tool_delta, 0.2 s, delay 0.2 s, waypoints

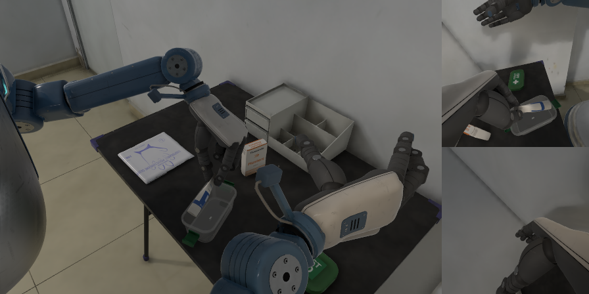R 218 371 439, 20 9 98, 97 -12 -19, 136, tips 21 -15 175, 30 148 177, 6 149 178, -18 150 173, -40 147 146. L -14 605 590, -11 97 -23, -89 1 46, 0, tips 21 -52 176, 23 -75 179, 9 -64 89, -14 -60 80, -31 -59 72. Camera 1454, 0 65 76, 100 0 0

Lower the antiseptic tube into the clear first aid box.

R500499500 L496500508502499496500t502487496i502513496m500500500r499500500l501501501
